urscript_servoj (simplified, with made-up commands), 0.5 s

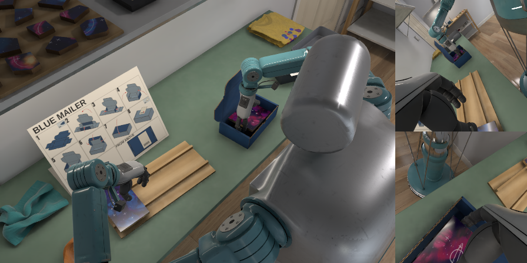R joints 76 54 -89 100 81 -74 -52, 430 -299 862, 4 -51 -86, -14 85 -51, 96, tips 15 -12 123, 21 105 124, 4 111 125. L joints 44 58 -29 112 96 -83 -41, 418 252 997, 0 0 -100, -17 98 0, 41, tips 15 -19 124, 21 -74 125, 4 -74 125. Torso joints 323. Base. Camera -47 488 1856, 44 -46 -77, -71 -70 1
right: servoj([1.3283, 0.9429, -1.5553, 1.7500, 1.4203, -1.2970, -0.8999])
right: rq_move(0)
right: set_thumb([0.015, -0.012, 0.123])
right: set_index([0.021, 0.105, 0.124])
right: set_middle([0.004, 0.111, 0.125])
left: servoj([0.7760, 1.0205, -0.5055, 1.9471, 1.6760, -1.4456, -0.7159])
left: rq_move(147)
left: set_thumb([0.015, -0.019, 0.124])
left: set_index([0.021, -0.074, 0.125])
left: set_middle([0.004, -0.074, 0.125])
set_torso([0.323])
set_base([0.000, 0.000, 0.0000])

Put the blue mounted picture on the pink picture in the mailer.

right: servoj([1.2858, 0.9901, -1.5178, 1.7085, 1.5134, -1.2217, -1.0191])
right: set_index([0.021, 0.106, 0.123])
right: set_middle([0.004, 0.107, 0.125])
left: rq_move(148)
left: set_index([0.021, -0.075, 0.125])
